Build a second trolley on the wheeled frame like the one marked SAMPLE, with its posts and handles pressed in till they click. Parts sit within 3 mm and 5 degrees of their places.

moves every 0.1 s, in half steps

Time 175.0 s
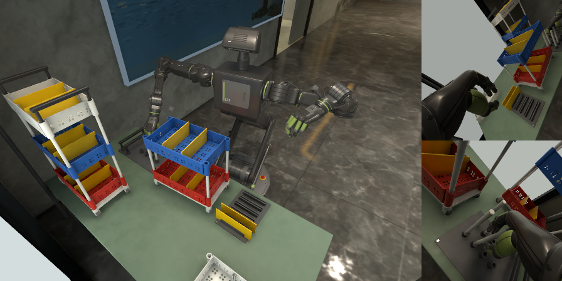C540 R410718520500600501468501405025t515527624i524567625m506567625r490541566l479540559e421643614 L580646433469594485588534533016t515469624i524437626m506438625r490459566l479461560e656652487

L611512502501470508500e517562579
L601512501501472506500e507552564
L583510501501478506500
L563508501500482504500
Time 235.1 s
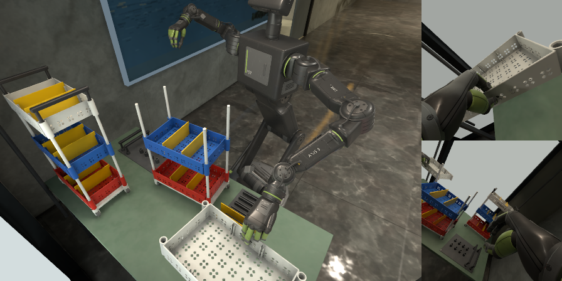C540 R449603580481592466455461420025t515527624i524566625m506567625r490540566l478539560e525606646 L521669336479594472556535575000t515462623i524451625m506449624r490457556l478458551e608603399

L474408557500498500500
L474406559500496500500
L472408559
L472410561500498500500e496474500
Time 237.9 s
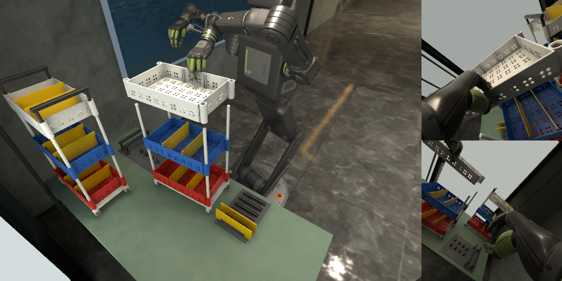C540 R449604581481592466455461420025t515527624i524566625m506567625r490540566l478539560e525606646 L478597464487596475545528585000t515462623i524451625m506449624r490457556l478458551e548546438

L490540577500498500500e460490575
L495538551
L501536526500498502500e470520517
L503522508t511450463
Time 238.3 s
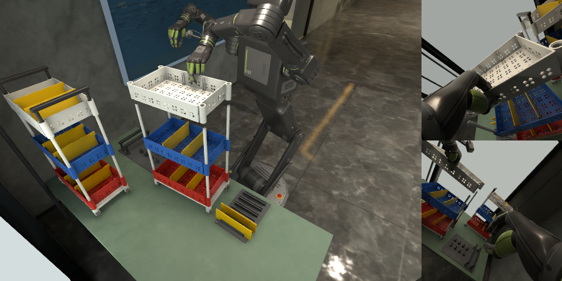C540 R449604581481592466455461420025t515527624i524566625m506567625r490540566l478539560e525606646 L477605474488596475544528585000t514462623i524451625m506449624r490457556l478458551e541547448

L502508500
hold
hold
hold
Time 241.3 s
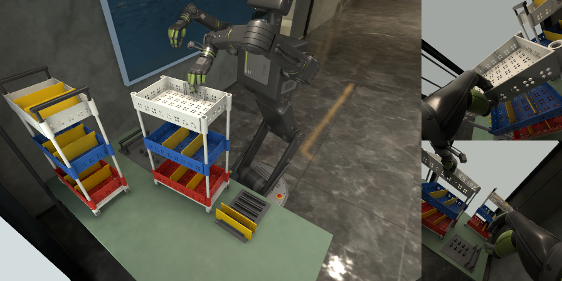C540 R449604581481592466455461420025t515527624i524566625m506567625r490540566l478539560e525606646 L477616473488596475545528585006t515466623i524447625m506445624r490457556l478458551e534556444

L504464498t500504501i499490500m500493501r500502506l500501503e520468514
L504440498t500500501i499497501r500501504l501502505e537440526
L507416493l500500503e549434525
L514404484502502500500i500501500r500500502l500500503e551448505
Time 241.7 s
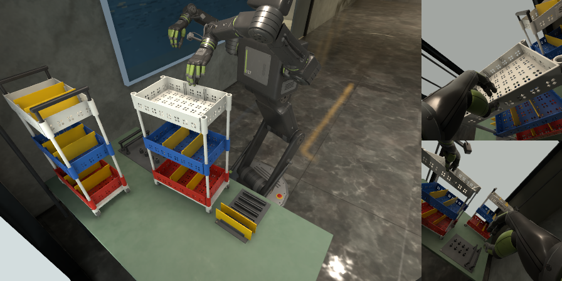C540 R449603581481592466455461420025t515527624i524566625m506567625r490540566l478539560e525606646 L478604473488596474545528585017t515470624i523437626m506438625r490459561l478460556e542546448

L531414452t500499500r500500502l500500502e562468463
L549434418504502498500r500500502e575482432
L561462397504504498500r500500502e595482427
L567482390504504498500r500500502l501500501e603490429
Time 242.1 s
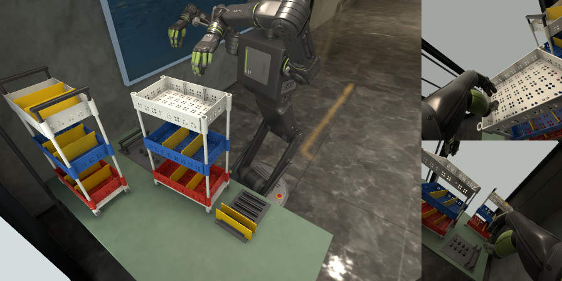C540 R449604581481592466455461420025t515527624i524566625m506567625r490540566l478539560e525606646 L485590461488597477547526584016t515469624i523438625m506438625r490459563l478460558e559540436

L569500390504502498500r500500502e598512425
L565514394504502498500r500500502e592532422
L563528397504502498500l500501501e588546424
L561540397504504496500e589556430
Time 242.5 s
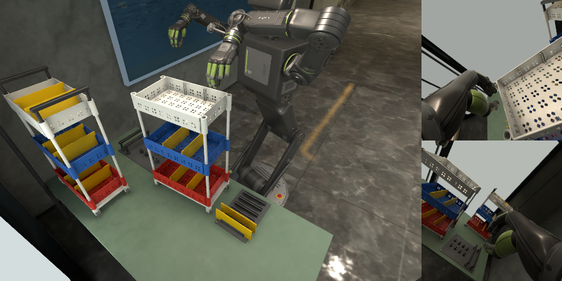C540 R449603581481592466455461420025t515527624i524566625m506567625r490540566l478539560e525606646 L501593436489598481550522584016t515469624i523438625m506438625r490460566l479460559e580546419

R502498498 L558554401
L554566408504502498500
L551578414504502498500
L548586422504504498500
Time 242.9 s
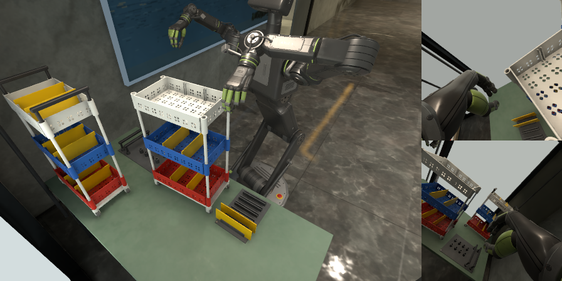C540 R449603581481592466455461420025t515527624i524566625m506567625r490540566l478539560e525606646 L513607416491598484552519583016t515469624i524438625m506438625r490460566l478461560e597562407

L541594431
L536602438502502498500
L529608449504502498500
L526614457504504498500
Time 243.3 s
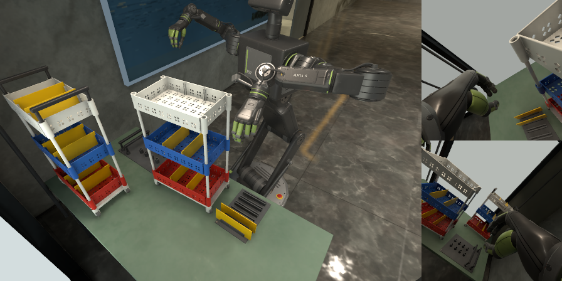C540 R449603581481592466455461420025t515527624i524566625m506567625r490540566l478539560e525606646 L521629403493599486554515583016t515469624i524438625m506438625r490460566l478461560e610579402

L520618464504504498500
L515620470
L512622477504502500500e502554496
L508622483504502498500e493550493
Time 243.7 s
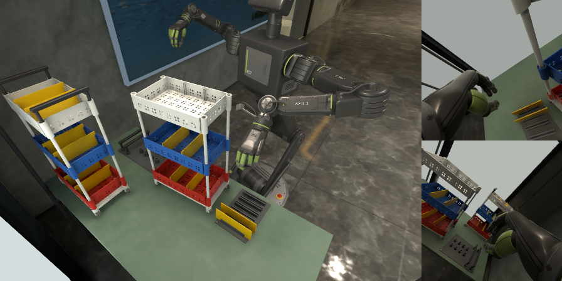C540 R449603581480592466455461420025t515527624i524566625m506567625r490540566l478539560e525607646 L524655397494599489556512582016t515469624i524438625m506438625r490460566l478461560e613591400

L505622489504504498500e479546492
L499622494504504500500
Re502500500 L498624496504502500500e463550492
L496624500504502498500
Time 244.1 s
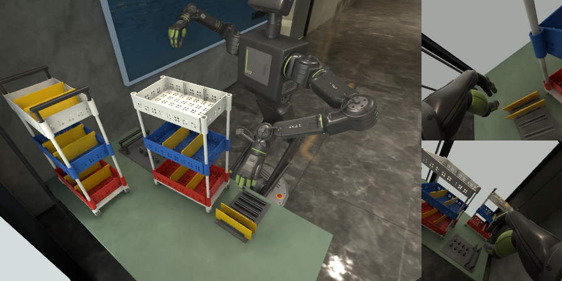C540 R449603581481592466455461420025t515527624i524566625m506567625r490540566l478539560e525606646 L525682395496600492559509581016t515469624i524438625m506438625r490460566l478461560e607601399

L496624504504504498500
L495622507
L495618509502502500500e444556504
L495608509504502500500e447552508
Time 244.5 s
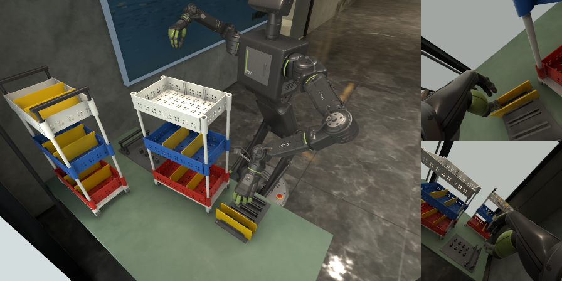C540 R449603581481592466455461420025t515527624i524566625m506567625r490540566l478539560e525606646 L524705396497600494560507580016t515469624i524438625m506438625r490460566l478461560e596613399

L496590504
L498570502502502500500
L500538500
hold
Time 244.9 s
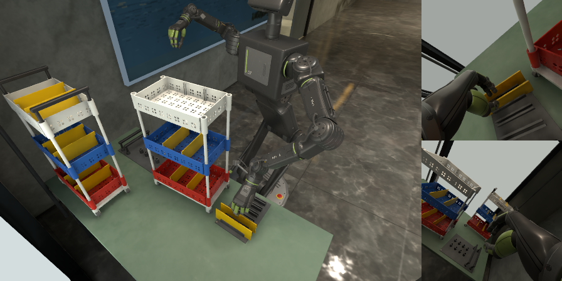C540 R449603581481592466455461420025t515527624i524566625m506567625r490540566l478539560e525606646 L523724397498600496562504579016t515469624i524438625m506438625r490460566l478461560e590622401

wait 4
L500500500
hold
hold
L500498498
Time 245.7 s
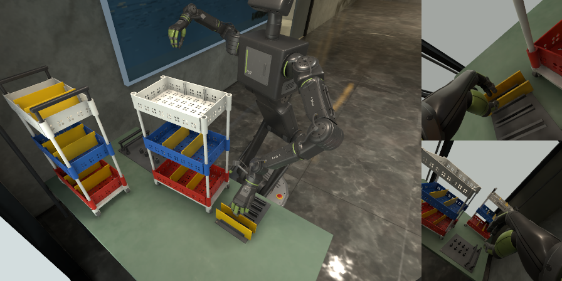C540 R449603581481592466455461420025t515527624i524566625m506567625r490540566l478539560e525606646 L523724397497600496562505579016t515469624i524438625m506438625r490460566l478461560e590622401

hold
L500502500
L500518502
L500534502498500500500
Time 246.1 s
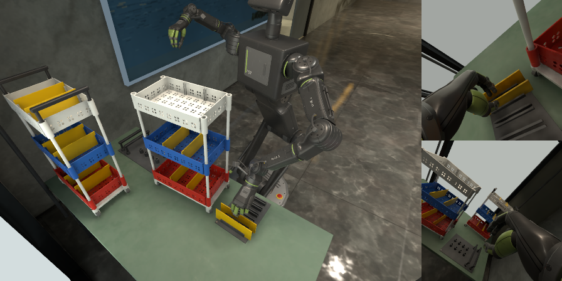C540 R449603581481592466455461420025t515527624i524566625m506567625r490540566l478539560e525606646 L523727397497600496562505579016t515469624i524438625m506438625r490460566l478461560e589623401

L500538500
L500532500e483518508
L500518500
hold
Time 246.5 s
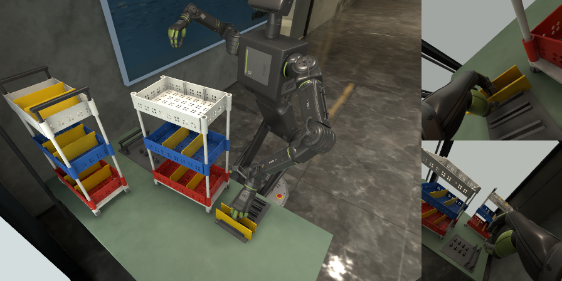C540 R449603581481592466455461420025t515527624i524566625m506567625r490540566l478539560e525606646 L523732397497600495562505579016t515469624i524438625m506438625r490460566l478461560e586627403

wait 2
L502500500t500496500i500504500m500504500
L502502500502500502500
L502502500t500496500i500505500m500504500
Lt500496500i500505500m500504500
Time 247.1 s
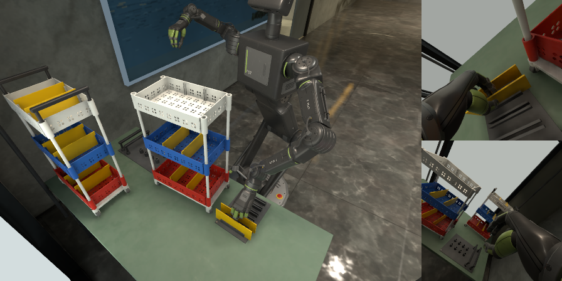C540 R449603581481592466455461420025t515527624i524566625m506567625r490540566l478539560e525606646 L523733397497600496562505579009t515465624i524441625m506442625r490460566l478461560e586628403

L502500500t500496500i500505500m500504500
L502502500t500496500i500505500m500504500
Lt500496500i500505500m500504500
Lt500501500i500501500m500504500
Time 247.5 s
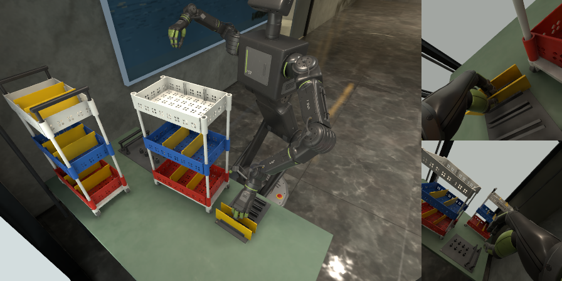C540 R449603581481592466455461420025t515527624i524566625m506567625r490540566l478539560e525606646 L523733397497600496562505579002t515462625i524446626m506446625r490460566l478461560e586628403

L502488500t501495498i499503499m500501499
L502474500t501489496i499505498m500503498r500500497l501500498
L500454500500502500500t502484494i498506497m500504497
L500436500500506500500m500505497r500500497l501499497
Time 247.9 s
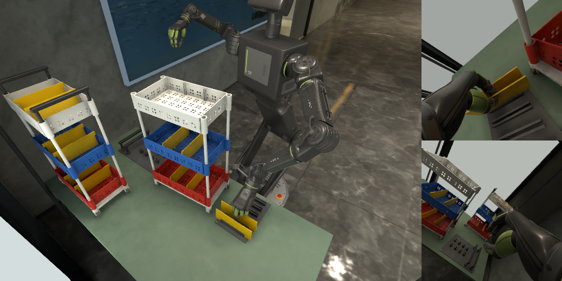C540 R449603581481592466455461420025t515527624i524566625m506567625r490540566l478539560e525606646 L523729397497600496562505578000t515462624i524447626m506446625r490460565l479461559e589625402

L504414502500512500500t501486495i498507497m500506497r500500497l501500497e534440482
L506396501500516500500t501487496r500500497e546430483
L510384503500518500500i499508497r500500497l500500498e571436490
L513378507500520500500r500500497l500500498
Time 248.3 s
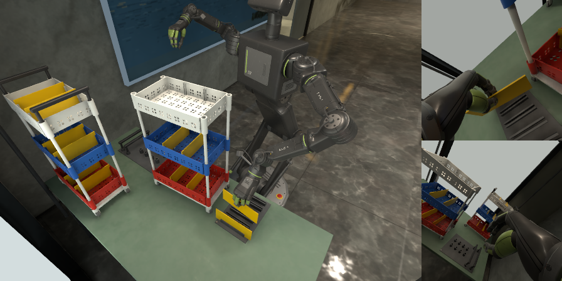C540 R449604581481592466455461420025t515527624i524566625m506567625r490540566l478539560e525606646 L524707398496600496570505571000t515461624i524446625m507446625r490460561l479461555e599612399

L513374509500522500500
L513376509500522500500r500499497l500499498
L513376511502522500500
L511376513502522500500
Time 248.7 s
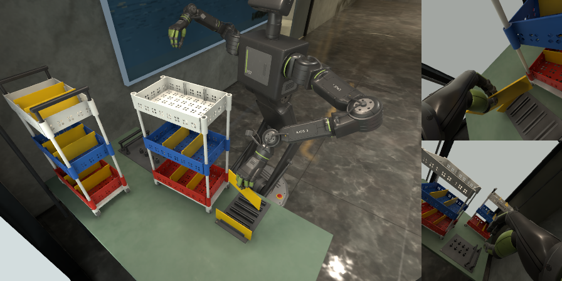C540 R449603581481592466455461420025t515527624i524566625m506567625r490540566l478539560e525606646 L526684400496600497579506561000t515461624i524447625m507446625r490459558l479460553e617601401

L510376515500522500500r500499498l500499498
L510376517500522500500
L508376517500522500500
L506376519500522498500t502487495r499498499l500499499
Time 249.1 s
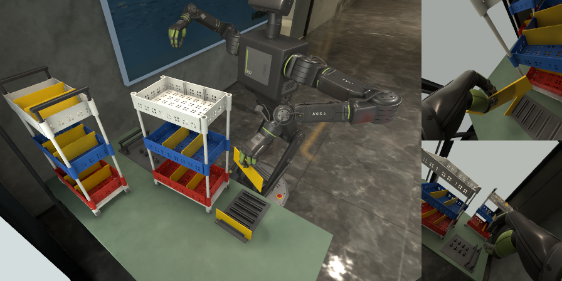C540 R449603581481592466455461420025t515527624i524566625m506567625r490540566l478539560e525606646 L528654404494600498589506546000t515461624i524447625m507446625r490458556l478459551e628598406

L502378522500522498500
L498378522502522500500
L495378525502522500500
L491378527500522500500e475460493
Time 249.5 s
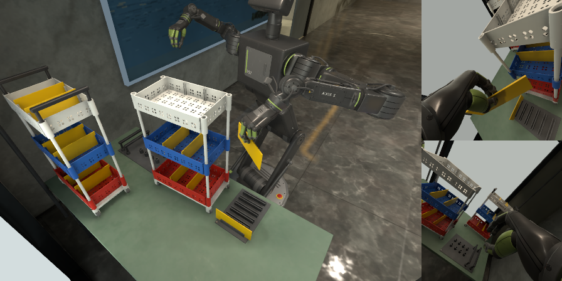C540 R449603581480592466455461420025t515527624i524566625m506567625r490540566l478539560e525606646 L529631408494600499594506533000t515460624i524447625m507446625r490457555l478458550e629595406

L487378530500522498500
L483380532502522500500
L476384537502522500500
L470384539500522500500
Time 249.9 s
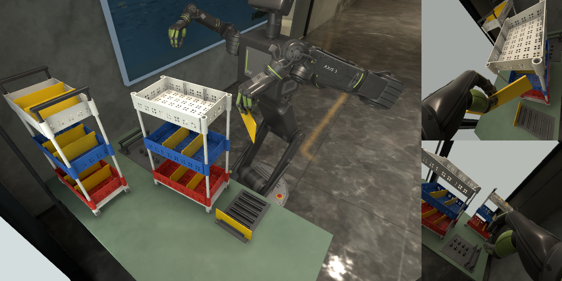C540 R449603581481592466455461420025t515527624i524566625m506567625r490540566l478539560e525606646 L525602416494600500599506515000t515460624i524447625m507446625r490457555l478458550e620584404

L463386544500520500500e438426501
L455392547500520500500m499507496e432424507
L445400550500522500500e425426512
L437408553500522500500e417432517
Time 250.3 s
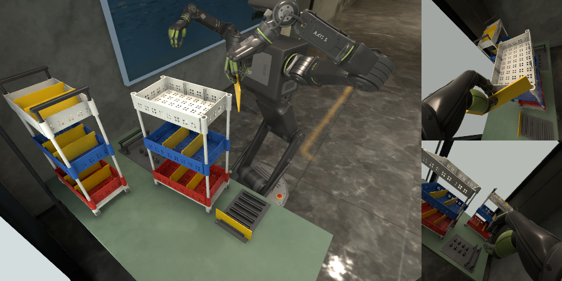C540 R449603581480592466455461420025t515527624i524566625m506567625r490540566l478539560e525606646 L515579426494600501600506499000t515461624i524447625m507446625r490457555l478458550e605568405

L425420554500520500500e412436524
L416430557500520502500e405442530
L408446560500522502500e401452537
L402462561500522500500e398462541
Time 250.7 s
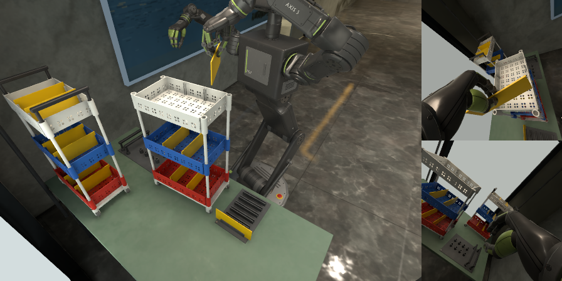C540 R449603581480592466455461420025t515527624i524566625m506567625r490540566l478539560e525606646 L497564439494600501598506483000t515461624i524447625m507446625r490457555l478458550e585555411

L398480557500520502500e394476544
L395496556500520502500e396488545
L395518552500522502500e400502545
L399534551500522502500e404514543
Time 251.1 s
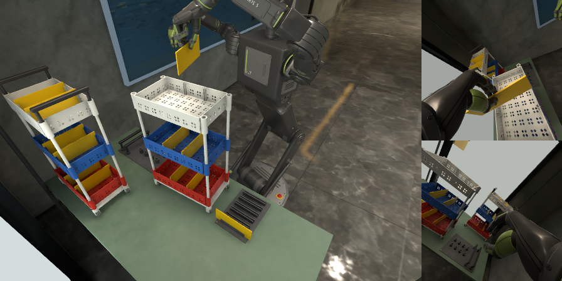C540 R449604581481592466455461420025t515527624i524566625m506567625r490540566l478539560e525606646 L474563451495600502594505467000t515461624i524447625m507446625r490457555l478458550e562552421

L408556544500520502500e413528536
L420570537500520502500e426538526
L442578524500518502500e447542510
L465576514500516502500e466542498
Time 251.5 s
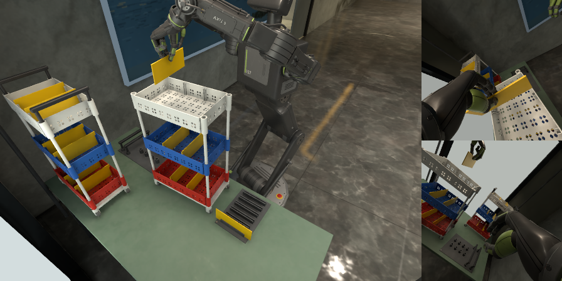C540 R449604581481592466455461420025t515527624i524566625m506567625r490540566l478539560e525606646 L456577459495600503588506454000t515461624i524447625m507446625r490457555l478458550e546559427

L487568505500510502500e487536487
L500552502500506502500e498526484
L504526500
L504510500
